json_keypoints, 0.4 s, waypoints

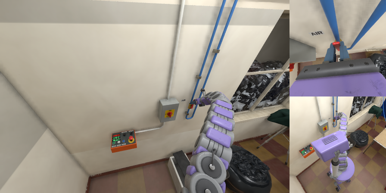R 761 -392 1260, 70 8 -71, 13 -99 3, 18. Base. Camera 64 128 1817, 83 -6 -55, -7 -100 0
{"arm": {"points": [676.6, -400.8, 1344.2, 758.7, -373.1, 1259.0, 763.6, -410.4, 1260.0]}, "base": [0.0, 0.0, 0.000]}

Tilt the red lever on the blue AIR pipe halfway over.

{"arm": {"points": [670.9, -363.5, 1339.4, 756.3, -358.4, 1253.8, 760.5, -388.8, 1262.1]}, "base": [0.0, 0.1, 0.000]}
